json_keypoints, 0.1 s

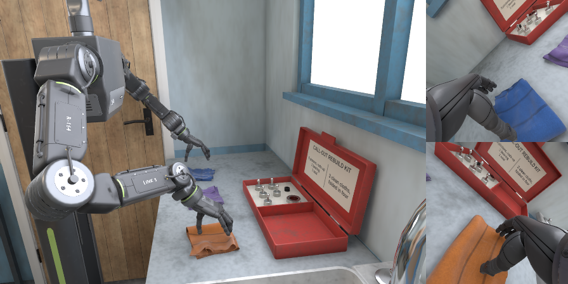R 393 -215 38, 1 0 -100, 100 -3 1, 67, tips 13 0 104, 17 80 106, 3 80 106, -11 80 102, -23 77 91. L 369 277 81, 0 0 -100, -100 -1 0, 81, tips 12 10 103, 18 -89 104, 3 -89 105, -11 -90 102, -23 -87 86. Base. Camera 348 -926 514, 8 96 -28, 99 -9 -5
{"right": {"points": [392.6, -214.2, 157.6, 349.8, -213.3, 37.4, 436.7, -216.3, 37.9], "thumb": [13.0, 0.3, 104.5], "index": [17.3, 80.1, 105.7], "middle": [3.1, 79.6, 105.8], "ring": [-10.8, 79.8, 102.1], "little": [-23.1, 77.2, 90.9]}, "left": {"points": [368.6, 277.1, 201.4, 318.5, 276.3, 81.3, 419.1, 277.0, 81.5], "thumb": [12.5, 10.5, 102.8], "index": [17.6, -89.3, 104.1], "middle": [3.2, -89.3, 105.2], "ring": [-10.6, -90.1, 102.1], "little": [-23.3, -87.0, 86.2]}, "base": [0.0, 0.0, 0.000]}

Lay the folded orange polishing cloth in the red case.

{"right": {"points": [411.5, -214.5, 159.1, 373.4, -214.7, 39.9, 444.4, -214.7, 38.4], "thumb": [13.0, 5.2, 104.5], "index": [17.3, 70.8, 105.6], "middle": [3.1, 68.6, 105.8], "ring": [-10.8, 68.8, 102.1], "little": [-22.6, 74.0, 91.7]}, "left": {"points": [368.8, 277.2, 201.1, 318.7, 276.3, 81.0, 419.3, 277.0, 81.2], "thumb": [12.5, 10.6, 102.8], "index": [17.5, -89.4, 103.8], "middle": [3.3, -89.5, 105.1], "ring": [-10.5, -89.9, 102.5], "little": [-23.4, -88.4, 85.9]}, "base": [0.1, -0.1, 0.000]}
